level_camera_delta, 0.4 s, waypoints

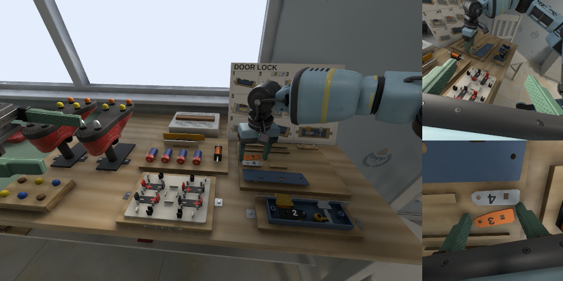R 140 369 413, 0 100 0, -100 0 -10, 71. L -238 148 206, 94 26 22, 23 -1 -97, 110. Base. Camera 398, 0 59 81, 100 0 0

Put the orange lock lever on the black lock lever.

R500501500500500499460 B500500500
